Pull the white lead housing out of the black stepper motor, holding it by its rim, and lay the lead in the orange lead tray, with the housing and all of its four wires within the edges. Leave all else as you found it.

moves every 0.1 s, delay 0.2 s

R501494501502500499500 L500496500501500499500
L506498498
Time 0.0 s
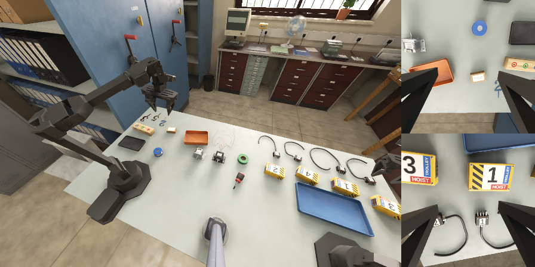C548 R686635309498600497406499535066 L454599372499600499406500535066

L515502495
R501494501 L529508491
L543515487
L552520484
L559522482501501499500
L562523481
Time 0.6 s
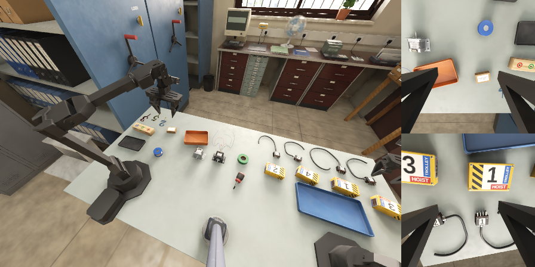C548 R686635309498600497406499535066 L463603369499600500406500534066

L563524481
L564525481
L564525482501501498476
L564526483
L562527484
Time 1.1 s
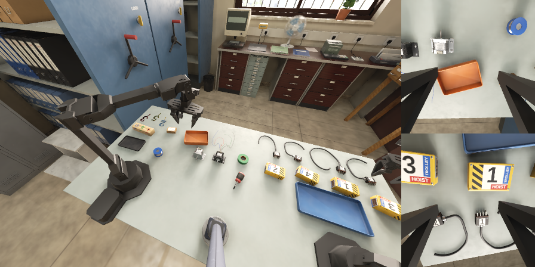C548 R686635309498600497406499535066 L486613362499600500406499534066

L561529484
L559532485
L557536487
L554541490
L546540495
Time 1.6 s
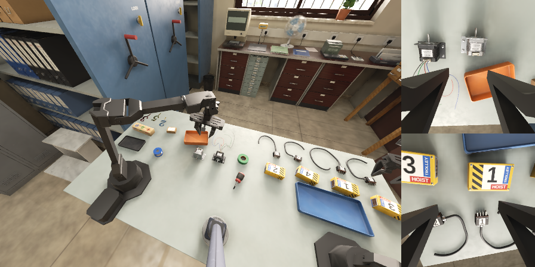C548 R686635309498600497406499535066 L508626356499600500406499535042

L534536499
L523527502501500498500
L514518504
L510510504
L507505504
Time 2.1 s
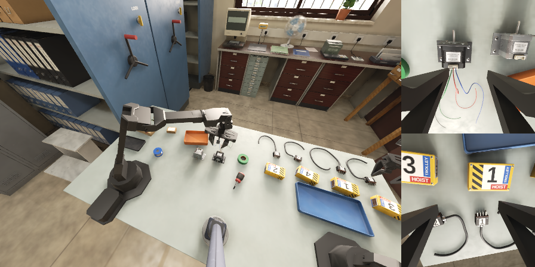C548 R686635309498600497406499535066 L522642354499600500406499535042

L505501504
hold
hold
L503496503
L503496503501500498497
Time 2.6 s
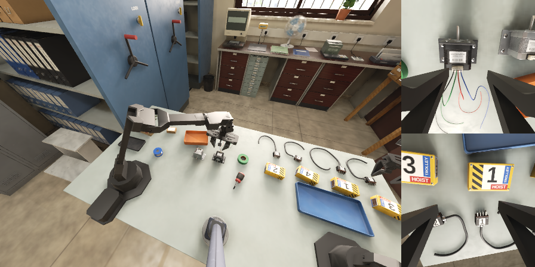C548 R686635309498600497406499535066 L523645355499600500406499535042

L504499504500500498497
L504503505499499497500
L506507505498499496500
L508509505497499494500
L508510504497499495500
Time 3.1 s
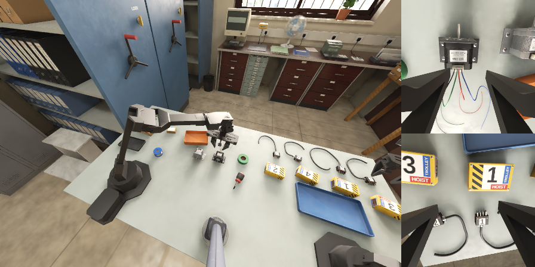C548 R686635309498600497406499535066 L524647356501600499406501535039

L508509504498499495476
L506506503499499496500
L504504503
L503502502499500498500
hold
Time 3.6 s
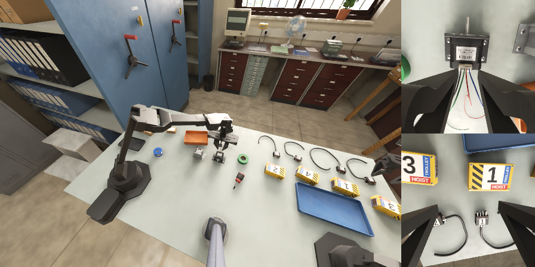C548 R686635309498600497406499535066 L526651357506600497406507533015

hold
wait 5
L503496500500500498500
L505495499499499497500
hold
hold
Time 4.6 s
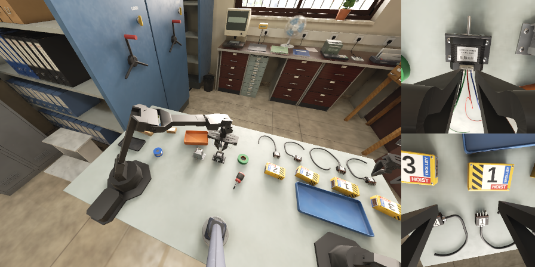C548 R686635309498600497406499535066 L527652357506600495406508533015

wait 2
L503496501
L502497501
L501501501500500500500
L500505501
L500507501500500501500
L500506501500500501500
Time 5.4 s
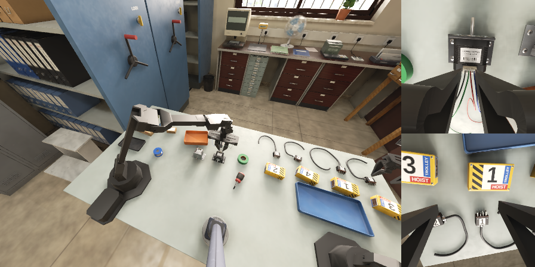C548 R686635309498600497406499535066 L527653356507600494406508533015

L500506501
hold
hold
L501497502501500499500
L502490503502500498500
L502489504
hold
L501495504501500499500
L501501504501500500500
L500504503501500501500
L500506503
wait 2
L501498504501500499500
L502491505502500498500
L502489505
L502490505
L501495505502500499500
L501501505501500500500
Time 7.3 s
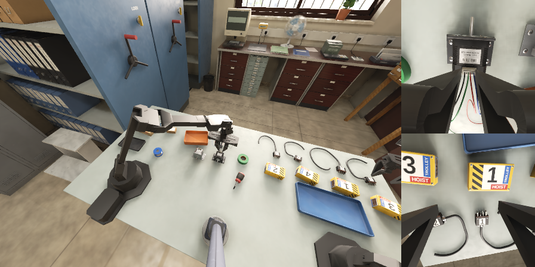C548 R686635309498600497406499535066 L527653356506600495406508534015

L500504505501500501500
L500506505
hold
hold
L502494505501500498500
L503484505502500496500
L504480505502500495500
L504477505502500494500
L504476505
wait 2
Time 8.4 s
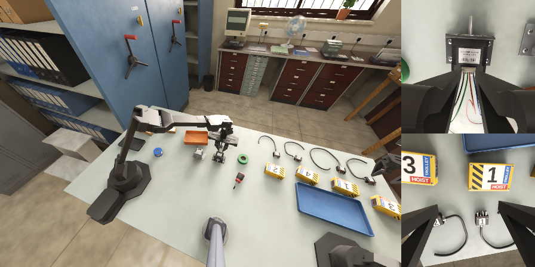C548 R686635309498600497406499535066 L527653356506600495406507534015

hold
L503484502502500496500
L503490502501500498485
L503492502
hold
L502492502
hold
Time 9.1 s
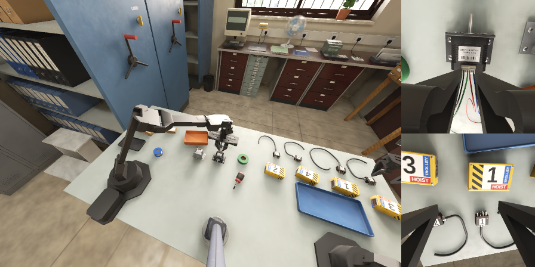C548 R686635309498600497406499535066 L527653357506600496406507534013

L503489502
L503486502501500497500
L504483502501500496500
L505480503
L505478503502500495500
L506476503
L506476503502500494500
L506475502
L505475502
L506474503502500494500
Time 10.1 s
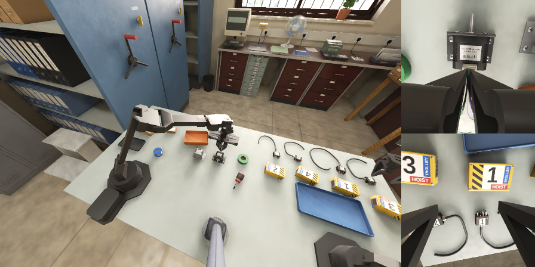C548 R686635309498600497406499535066 L527652357507600496406508534000

hold
L506473503
L506473503502500493500
L506472503
L507472503
L507471503
hold
L507470503
hold
L507470503
hold
L507470503
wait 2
L507471503503500492500
hold
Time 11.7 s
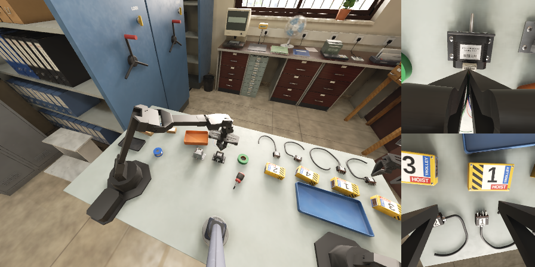C548 R686635309498600497406499535066 L527652357507600496406508534000

hold
L506471502
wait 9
L504478501501500495500
L502484500500500497500
L501486499
L501488499500499498500
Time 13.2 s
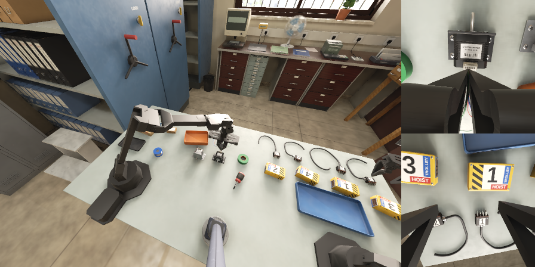C548 R686635309498600497406499535066 L528652357507600496406508534000

L501488499
L501488499
hold
hold
L502487499500500497500
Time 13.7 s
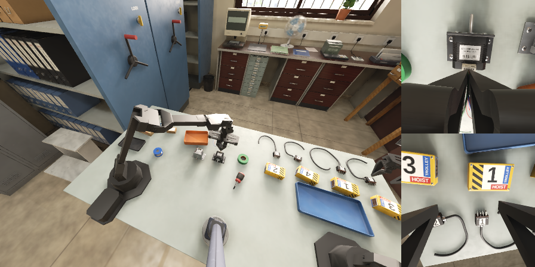C548 R686635309498600497406499535066 L527652357506600496406507533000

L502487500500500497510
L502487500500500497507
hold
hold
hold
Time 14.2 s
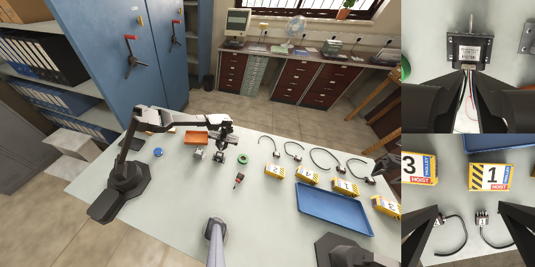C548 R686635309498600497406499535066 L527652357506600495406508533005

hold
hold
L502487500501500497515
hold
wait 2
L502488500
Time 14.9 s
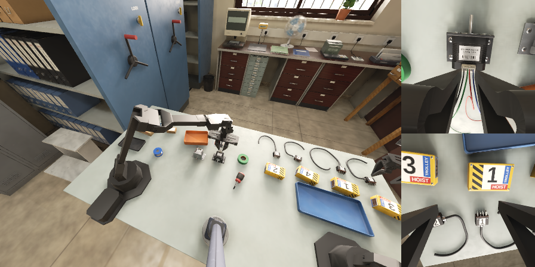C548 R686635309498600497406499535066 L527652357506600495406508533020

L502489499500500498500
L501490499500500498496
L501491499
L501491499500500498500
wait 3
L501491500500500498500
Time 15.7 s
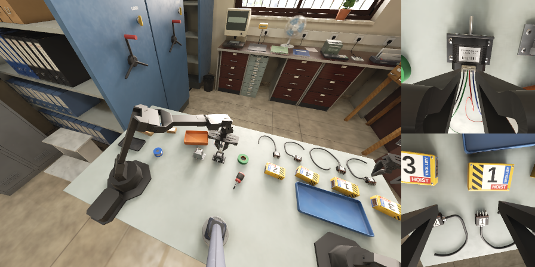C548 R686635309498600497406499535066 L527652356506600494406508533016

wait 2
L501495500500500499500
L501499500500500500500
L500502500
L500504500500500501500
L500505500
L500505500500500501500
hold
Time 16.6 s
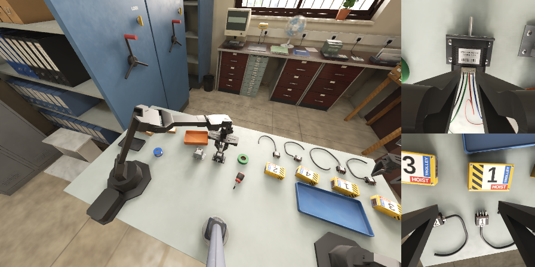C548 R686635309498600497406499535066 L527653356505600494406507533016

hold
L501498500500500500500
L502493500501500498492
L502492500
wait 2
L503491500
L504488500501500497500
L505484501501500496500
L505481501
L506478501502500495500
L506476501
L506474501502500494500
L507472501
L507471501502500493500
hold
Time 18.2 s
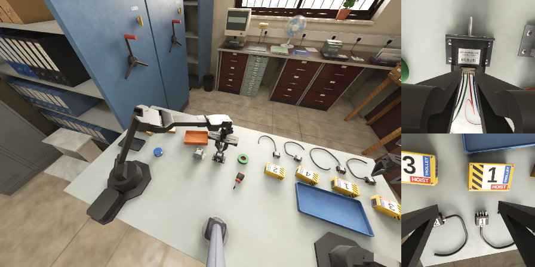C548 R686635309498600497406499535066 L527653356505600494406507533013

L507470501
hold
hold
L507470502
hold
L507469502
hold
L508468502502500492500
L508467502
L508466502
hold
L508465502
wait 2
L508465502
L508464502503500491500
L508463502
hold
L509462502
hold
L509461502
hold
L509461502
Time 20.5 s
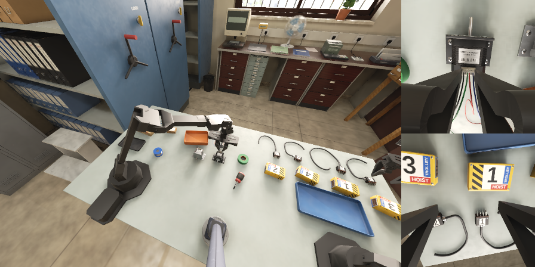C548 R686635309498600497406499535066 L527653356505600494406507533013

L509461502503500490500
hold
L508466502
hold
hold
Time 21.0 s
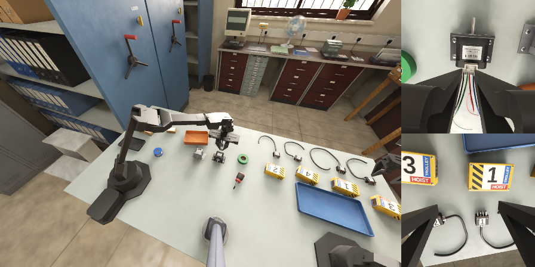C548 R686635309498600497406499535066 L528649356508600495406509533013

hold
hold
L504463502501498494500
L503451502501495494500
L501434504501491495500
L498420505501489495500
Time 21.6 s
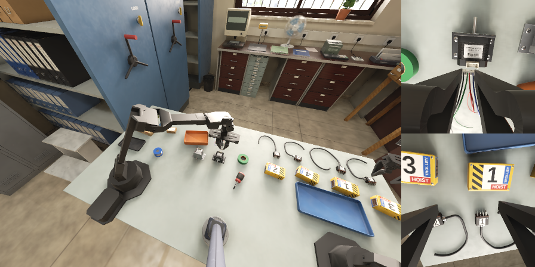C548 R686635309498600497406499535066 L528647356508600495406509532013

L495412507501487495500
L491408508501486495500
L486407510501484495500
L480408512501484495500
L474411515502483495500
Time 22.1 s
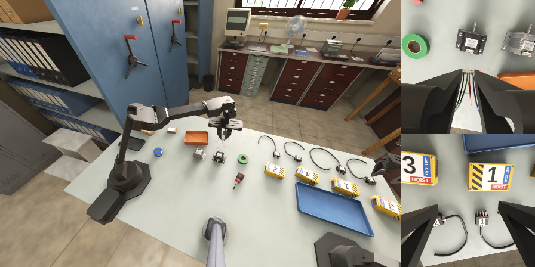C548 R686635309498600497406499535066 L526624358508600495401508515013

L468415518502483495500
L460421521502482496500
L453429524502482496500
L445443528502481496500
L440457531502481495500
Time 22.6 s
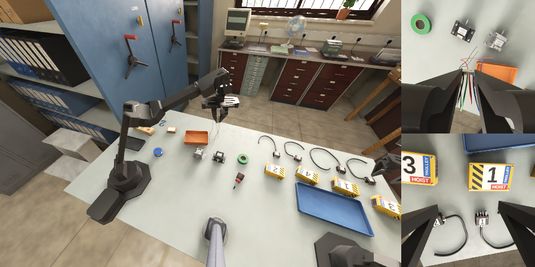C548 R686635309498600497406499535066 L515601365507600496401507492013

L438473531502481496500
L442486529502482496500
L453493523502482497500
L464496517502483497500
L474495511502486497500
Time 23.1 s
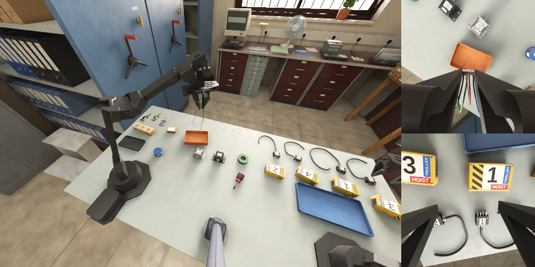C548 R687635309498600497406499535066 L496596377508600498406507468013

L481492507502490497500
L487489503
hold
L494486499503498496500
hold
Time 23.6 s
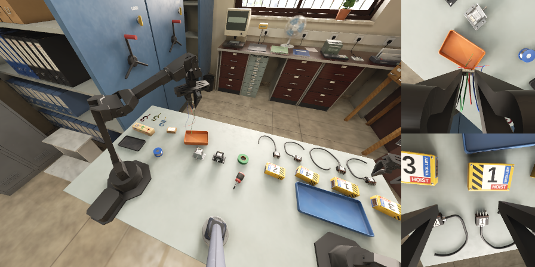C548 R686635309498600497406499535066 L490599381507600498410506456013

L495485498
hold
hold
hold
hold
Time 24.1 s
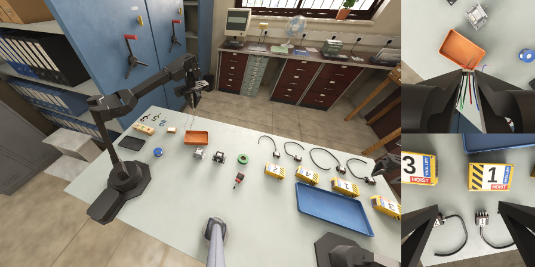C548 R686635309498600497406499535066 L490599381508600498411506455013

hold
hold
hold
hold
hold
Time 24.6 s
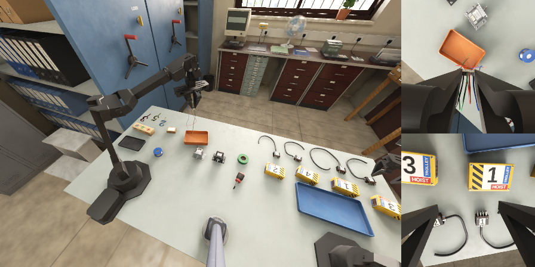C548 R686635309498600497406499535066 L490599381508600498411506455013

hold
hold
hold
hold
hold
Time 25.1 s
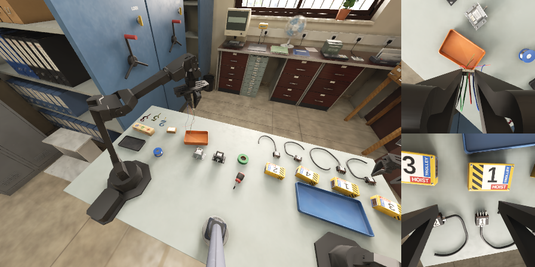C548 R686635309498600497406499535066 L490599381508600498411506455013

hold
hold
L496498498503506497500
L496512499504512497500
L499529501503517498500
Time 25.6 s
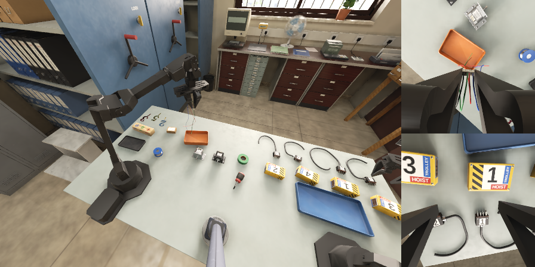C548 R686635309498600497406499535066 L490599381508600498410506456013

L503540504503518498500
L510545508502518498500
L518547512502517499500
L530546517502518499500
L539543519502519499500
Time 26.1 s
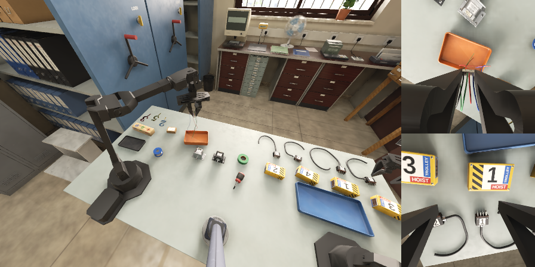C548 R686635309498600497406499535066 L492615383508600499402508480013

L539537519503520498500
L534532518503520498500
L521532516503520498500
L507531513502520499500
L493527510504519498500
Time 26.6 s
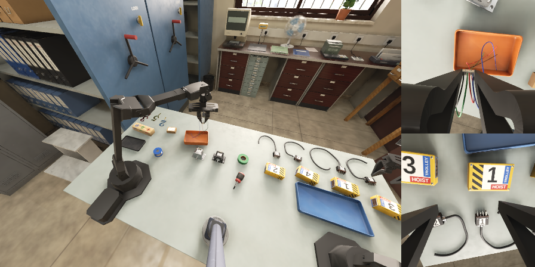C548 R686635309498600497406499535066 L504633390507600498400507506013

L479524506504518498500
L471524503504515497500
L466518500505511496500
L465514498505505495500
L465513495505499495500
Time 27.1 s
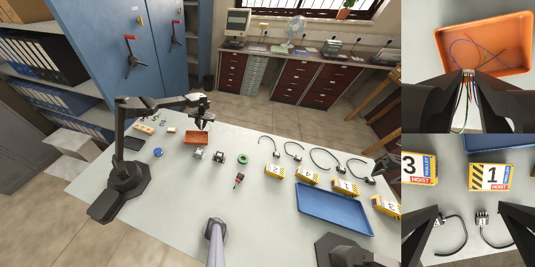C548 R686635309498600497406499535066 L497648391506600498405506530013

L468513494504494496500
L472511493503490496500
L479508494503487497500
L485505495502486497500
L491504496502485497500
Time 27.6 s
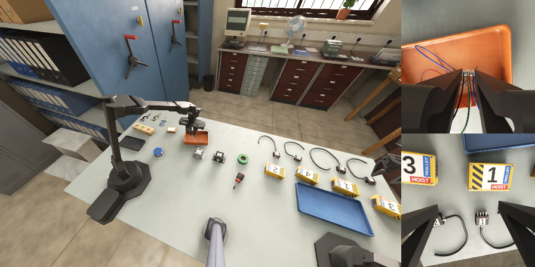C548 R687635309498600497406499535066 L485659388507600499403507524013

L495504497501486498500
L499503499501486498500
L500502500501488499500
L501500501501491499500
hold
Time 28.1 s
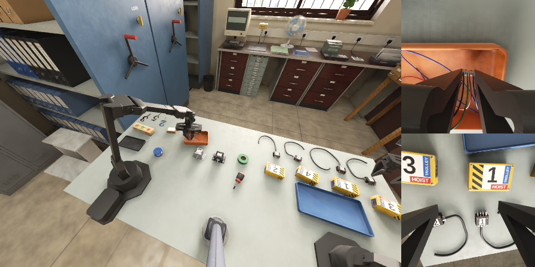C548 R686635309498600497406499535066 L482664386507600500400507505013

hold
L501501499500500500500
L500503499499500500510
L500504499499500500509
hold
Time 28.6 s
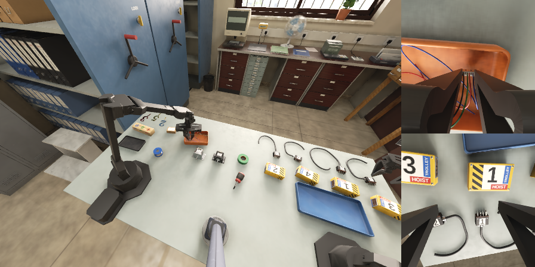C548 R686635309498600497406499535066 L482664386507600500400507500017

hold
L501497501
L502487502502500498500
L504474503503500497500
L504459503
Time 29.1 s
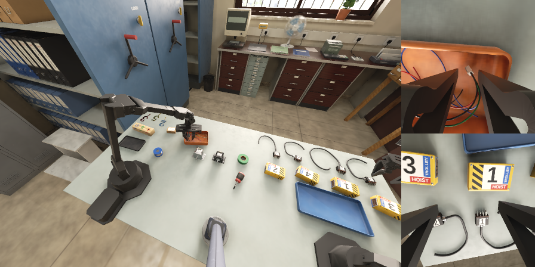C548 R686635309498600497406499535066 L482665386506600499400506500022

L506444504504501495500
L505433504
L502429503
L498426502504501495500
L493426501
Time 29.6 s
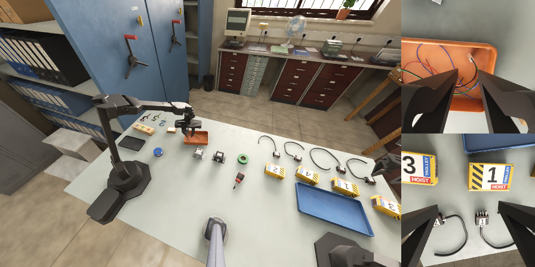C548 R686635309498600497406499535066 L481652386507600499400507501022

L485428500504501495500
L477433498
L470445495503501497500
L468459493
L471471493
